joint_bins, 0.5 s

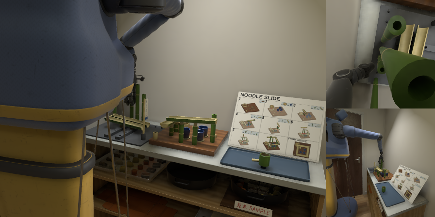R joints 94 0 -124 65 -65 18 -18, 877 77 946, -4 -6 -100, -100 8 4, 30, tips 0 -27 177, 15 25 178, -15 25 178. Torso joints 869. Base. Camera -751 -500 1341, 94 22 -24, 23 -97 3

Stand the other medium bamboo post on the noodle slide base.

128 128 128 128 128 128 128 21 128 136 128 128 122 128 128 122 128 128 128 128 128
